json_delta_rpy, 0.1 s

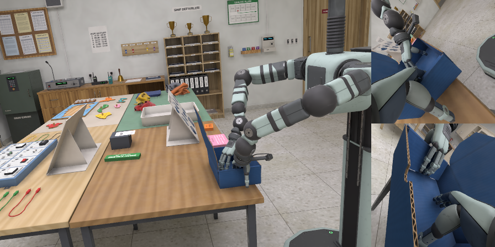R 490 -34 792, 4 3 -100, 74 67 4, 81, tips 12 -14 102, 18 89 104, 3 90 105, -11 90 102. L 482 130 808, 0 0 -100, 0 100 0, 81, tips 13 10 103, 18 -88 105, 4 -89 105, -10 -89 102. Base. Camera 748 1165 1355, -6 -96 -27, -99 9 -10

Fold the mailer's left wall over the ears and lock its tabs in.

{"right": {"grip": 0.93}, "left": {"middle": {"middle_x": 0.2, "middle_y": -0.9, "middle_z": 0.1}}}
